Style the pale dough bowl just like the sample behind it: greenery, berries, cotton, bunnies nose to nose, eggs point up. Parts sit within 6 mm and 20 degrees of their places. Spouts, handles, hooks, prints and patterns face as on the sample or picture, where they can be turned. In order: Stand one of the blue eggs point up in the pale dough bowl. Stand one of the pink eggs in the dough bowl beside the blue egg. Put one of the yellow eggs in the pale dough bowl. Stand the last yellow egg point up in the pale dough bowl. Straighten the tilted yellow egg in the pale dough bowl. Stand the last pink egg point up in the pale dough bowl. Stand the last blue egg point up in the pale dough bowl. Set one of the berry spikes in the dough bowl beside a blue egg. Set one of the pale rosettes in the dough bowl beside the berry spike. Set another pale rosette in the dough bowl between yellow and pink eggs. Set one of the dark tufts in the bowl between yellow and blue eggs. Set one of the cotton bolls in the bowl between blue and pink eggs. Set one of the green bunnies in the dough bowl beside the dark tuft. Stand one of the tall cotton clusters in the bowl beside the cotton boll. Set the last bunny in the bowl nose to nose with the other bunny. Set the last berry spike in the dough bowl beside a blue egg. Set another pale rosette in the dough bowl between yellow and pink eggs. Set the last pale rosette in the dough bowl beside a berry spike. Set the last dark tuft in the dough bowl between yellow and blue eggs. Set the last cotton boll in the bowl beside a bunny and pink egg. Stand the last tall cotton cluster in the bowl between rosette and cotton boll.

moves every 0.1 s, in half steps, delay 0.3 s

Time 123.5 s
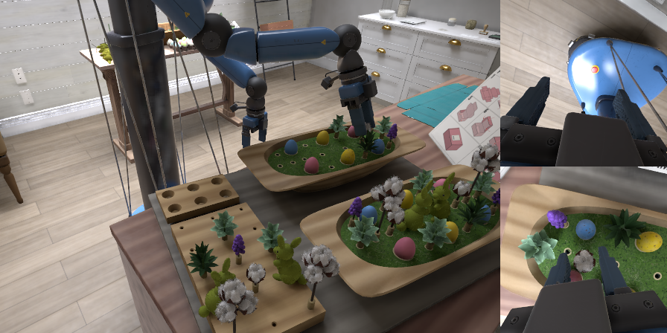C534 R578605446533591473437500422043e478550459 L507668528500600500441500419094e452564565

R492450488
R480448470
R468456445
R455468424499502498506
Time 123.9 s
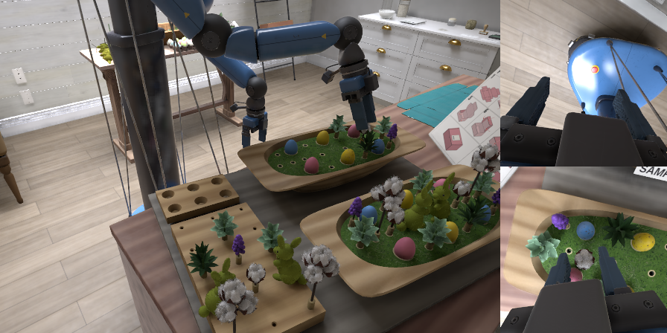C534 R577599445533591473437500422043e478550459 L507668528500600500441500419094e452564565

R448480414
R447490412497502499500
R446496411497504499500
R447500412
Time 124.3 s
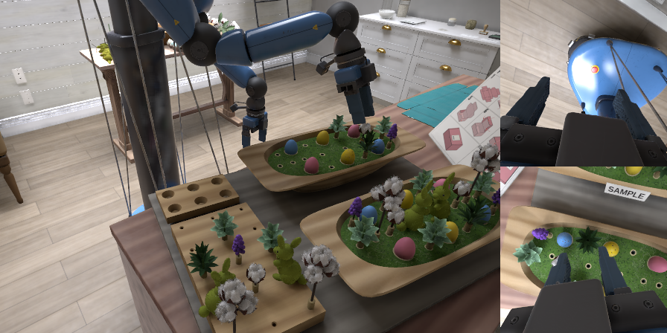C534 R569591432534590473437501423043e473554454 L507668528500600500441500419094e452564565

R447502412497502499500
R447504412497502499500
R446504411497502499500
R446504411498502496500
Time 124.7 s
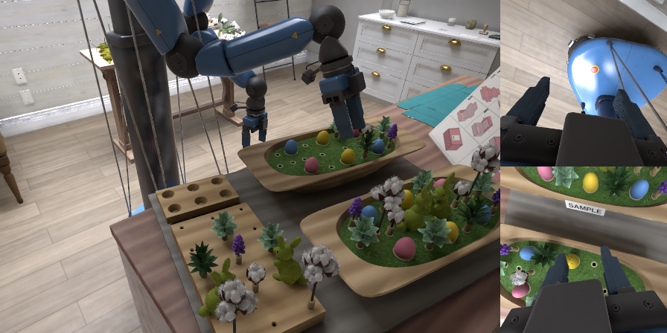C534 R557590412534590472435500424049e464559448 L507668528500600500441500419094e452564565

R447504412499504498500
R447504412497504499500
R447504412
R447506412497502499500
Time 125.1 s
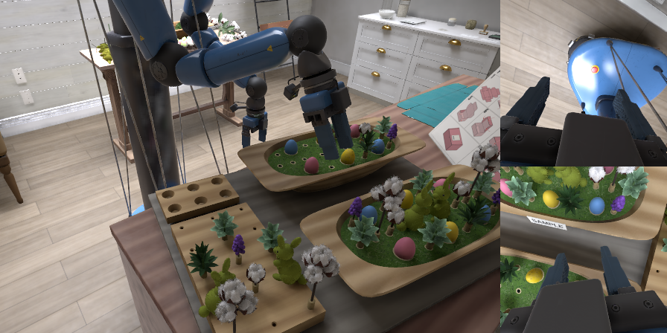C534 R545591393535589470434501425049e456562442 L507668528500600500441500419094e452564565

R447506412
R445508413499502498500
R447506412498502496500
R449508416497504499500
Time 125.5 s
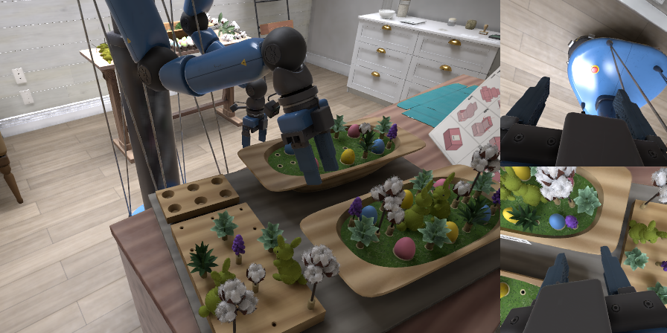C534 R534592373535588468433500426049e451563437 L507668528500600500441500419094e452564565

R452512421
R462514438497502499500
R476514461
R488510481
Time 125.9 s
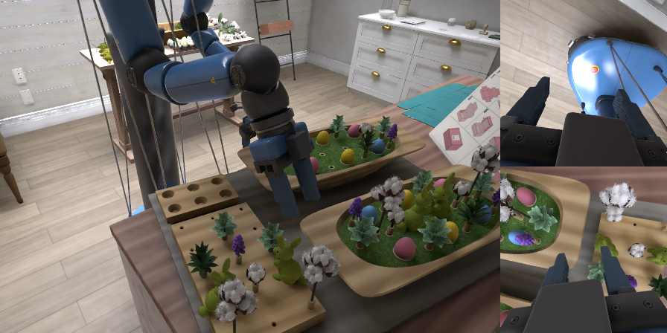C534 R522594354536587467432500427049e447563430 L507667528500600500441500419094e452564565

R496504493
hold
hold
R501514502500500500497
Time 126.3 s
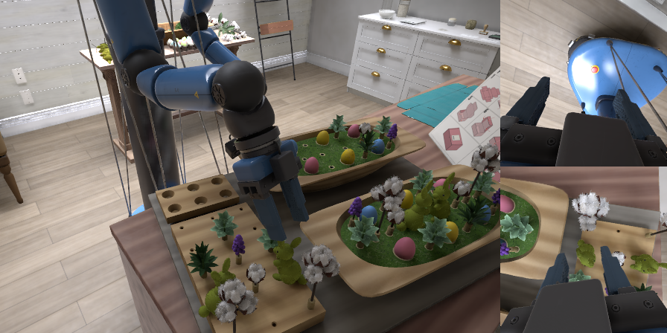C534 R518597347536587466431500427049e446562426 L507667528500600500441500419094e452564565

R501532502
R500554500
R500566500500500500497
R498558501
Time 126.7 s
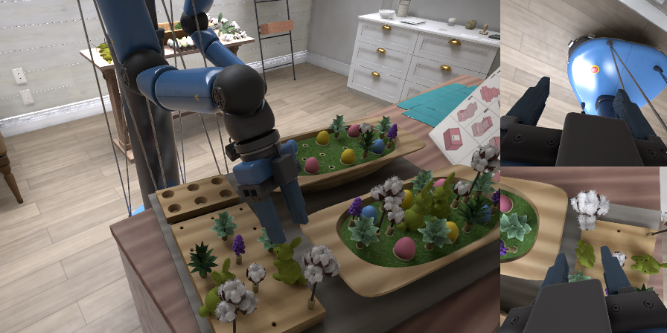C534 R518599347536587466431500427049e446562427 L507668528500600500441500419094e452564565

R498538501500502500496
R500518500
hold
hold
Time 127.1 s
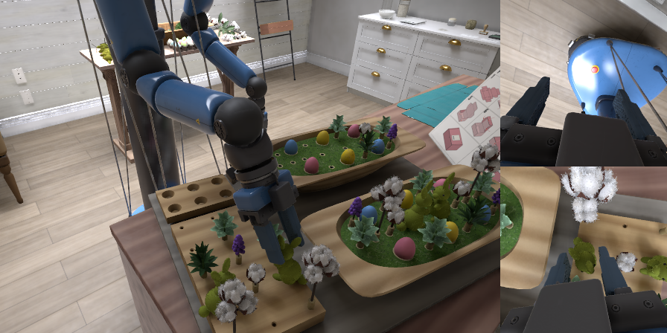C534 R518612347536587466431500427039e445562428 L507667528500600500441500419094e452564565

R500498500500500500497
hold
R500498500500500500497
hold
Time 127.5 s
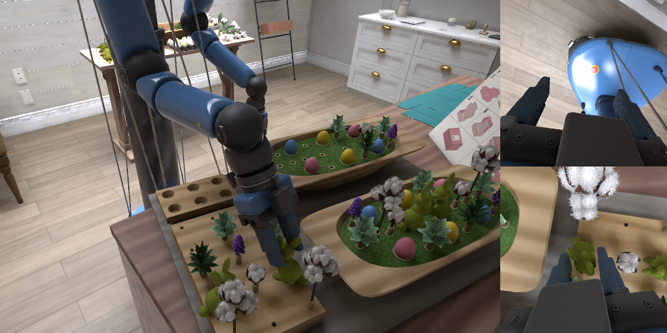C534 R518613347536587465431500428036e445562428 L507668528500600500441500419094e452564565

R498500501500500500497
hold
R500500500500500500497
hold
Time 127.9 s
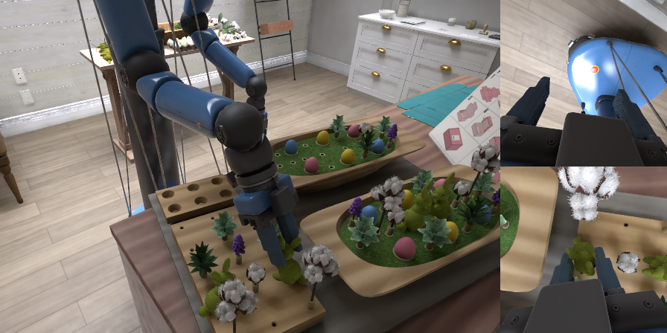C534 R518613347536587465431500428030e445562428 L507668528500600500441500419094e452564565

R500498500500500500497
hold
R500500500500500500497
hold
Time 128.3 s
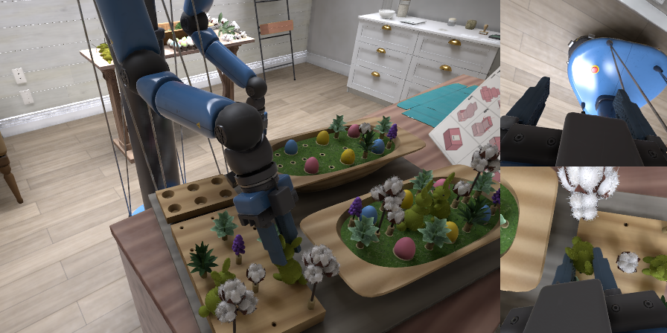C534 R518613347536587465431500428028e445563428 L507667528500600500441500419094e452564565

hold
R500486500499498498500
R500472500
R499454503
R502438508500498500500
R504426527500494500500
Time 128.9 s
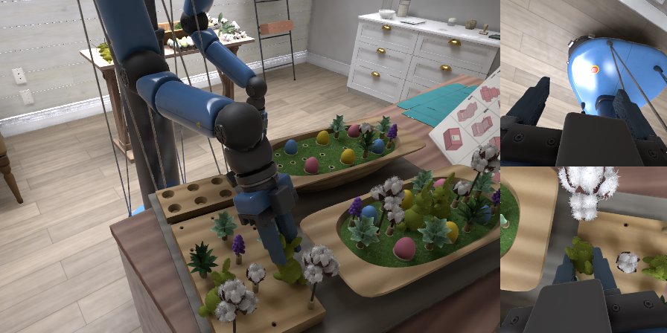C534 R518612346536587465431500428027e445563428 L507668528500600500441500419094e452564565

R507424550500488500500
R512434572500484500500
R515446589500480500500
R519462596503476501500
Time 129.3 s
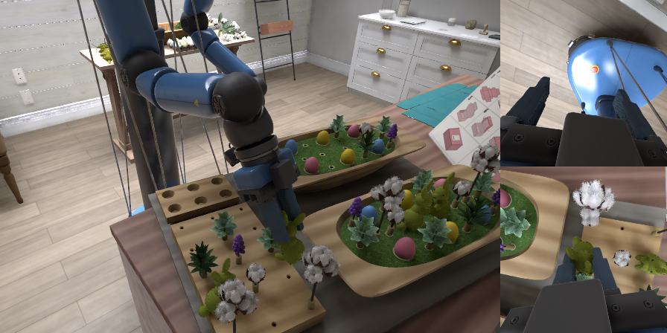C534 R518599349537586466433500426027e445563428 L507667528500600500441500419094e452564565

R524472597503476501500
R530480599500474500500
R535488601500474500500
R539492599500474500500
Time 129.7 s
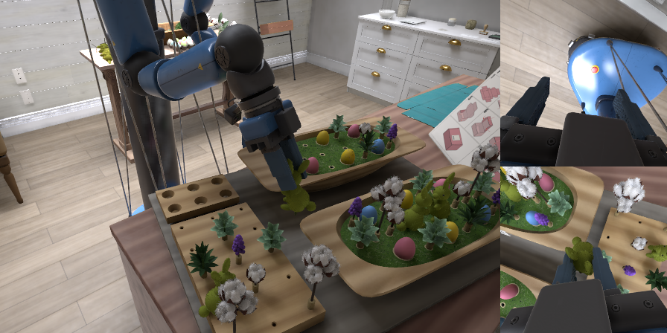C534 R521587367542587472444500417027e443565435 L507668528500600500441500419094e452564565

R541494600502474499500
R546494596502474499500
R549496594500474500500
R555498591500474500500
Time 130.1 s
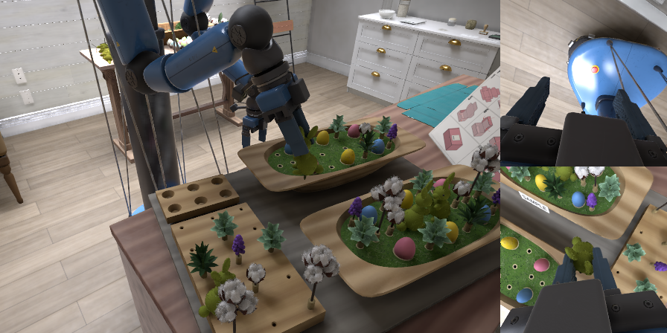C534 R528583389546587480461500408027e442567442 L507667528500600500441500419094e452564565

R557498588500474500500
R561498586502474499500
R563500585502474499500
R564504580500474500500
